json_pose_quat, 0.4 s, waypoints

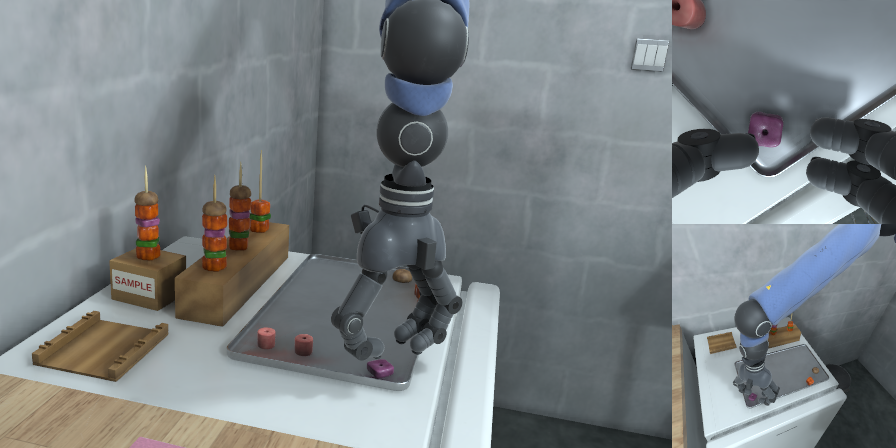R 611 -17 32, 0 0 -100, -77 -64 0, 33, tips 0 -29 158, 15 27 161, -15 27 160. Base. Camera 625 708 419, 8 -95 -31, -99 -11 6
{"arm": {"position": [0.611, -0.017, 0.032], "rotation": [0.001, 0.906, -0.423, -0.002], "gripper": 0.033, "thumb": [0.000, -0.029, 0.158], "index": [0.015, 0.027, 0.161], "middle": [-0.015, 0.027, 0.160]}, "base": [0.000, 0.000, 0.000]}

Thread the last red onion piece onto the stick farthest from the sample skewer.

{"arm": {"position": [0.606, -0.021, 0.012], "index": [0.015, 0.027, 0.160]}}
